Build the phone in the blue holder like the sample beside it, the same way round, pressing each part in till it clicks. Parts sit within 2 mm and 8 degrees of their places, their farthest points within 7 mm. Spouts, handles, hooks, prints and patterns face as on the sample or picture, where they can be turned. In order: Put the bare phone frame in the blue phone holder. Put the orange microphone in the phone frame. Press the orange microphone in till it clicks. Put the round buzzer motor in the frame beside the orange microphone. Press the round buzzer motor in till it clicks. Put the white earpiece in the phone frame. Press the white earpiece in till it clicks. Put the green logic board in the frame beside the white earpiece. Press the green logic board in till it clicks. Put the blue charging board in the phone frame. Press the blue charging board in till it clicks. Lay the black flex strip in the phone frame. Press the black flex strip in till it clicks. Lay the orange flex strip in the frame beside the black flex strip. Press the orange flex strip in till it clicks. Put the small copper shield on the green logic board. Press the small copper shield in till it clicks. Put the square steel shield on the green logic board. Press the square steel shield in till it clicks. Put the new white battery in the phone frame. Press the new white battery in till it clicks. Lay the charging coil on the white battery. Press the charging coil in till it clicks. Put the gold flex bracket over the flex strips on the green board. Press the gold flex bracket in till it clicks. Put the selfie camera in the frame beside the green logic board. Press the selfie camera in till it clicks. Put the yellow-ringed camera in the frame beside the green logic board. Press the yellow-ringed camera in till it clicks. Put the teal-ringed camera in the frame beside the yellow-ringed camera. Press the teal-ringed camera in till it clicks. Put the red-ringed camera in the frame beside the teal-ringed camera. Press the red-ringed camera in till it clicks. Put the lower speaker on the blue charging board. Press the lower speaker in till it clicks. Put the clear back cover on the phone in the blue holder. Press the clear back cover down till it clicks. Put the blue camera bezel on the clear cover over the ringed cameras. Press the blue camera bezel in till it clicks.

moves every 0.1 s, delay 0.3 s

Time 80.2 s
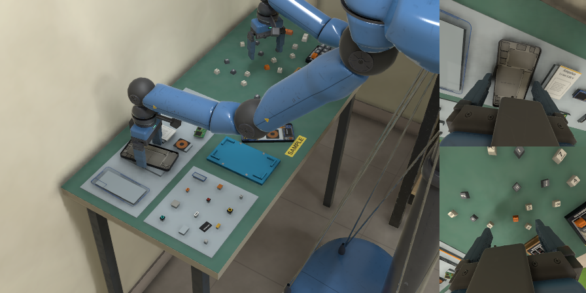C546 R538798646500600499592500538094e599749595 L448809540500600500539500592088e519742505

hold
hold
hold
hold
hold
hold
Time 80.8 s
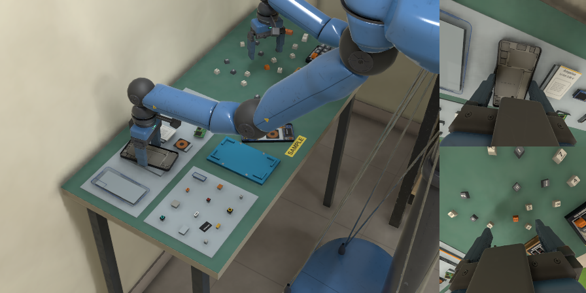C546 R538798646500600499592500538094e599749595 L448809540500600500539500592074e519742505

L501499500
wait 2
L501499499
hold
L500499500
L500497500
L501494500
L506491500
L514488500500501500500
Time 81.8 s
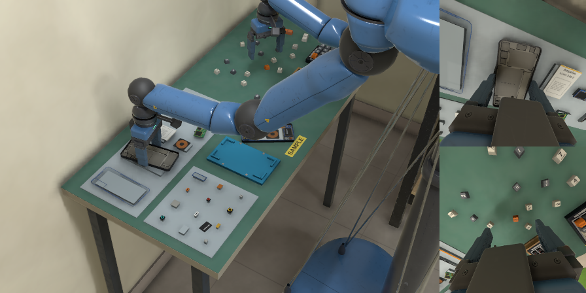C546 R538798646500600499592500538094e599749595 L448809540500600500539500592074e519743504

L525489499500502500500
L536492498500503500500
L545496498500503500500
L550498498500503499500
L552500498500504499500
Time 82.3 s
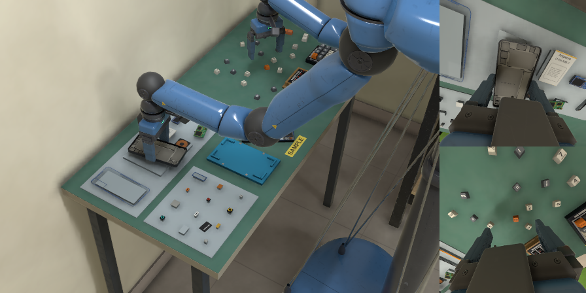C546 R538798646500600499592500538094e599749595 L458803540499600500542500591074e529750501

L553500498500504499500
L553500498500504499500
L553500499500504500500
L553501499500504500500
L551501498500504499500
